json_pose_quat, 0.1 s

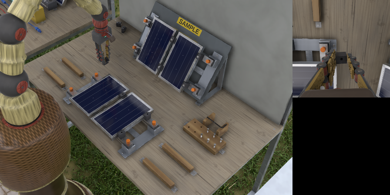R 558 117 151, 2 0 -100, 100 9 2, 29. Base. Camera -292 -1180 1475, 45 52 -73, 75 -66 0
{"arm": {"position": [0.558, 0.117, 0.151], "rotation": [0.006, 0.675, 0.738, 0.006], "gripper": 0.029}, "base": [0.000, 0.000, 0.000]}

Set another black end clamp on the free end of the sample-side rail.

{"arm": {"position": [0.512, 0.086, 0.149], "rotation": [0.002, 0.697, 0.717, -0.004], "gripper": 0.000}}
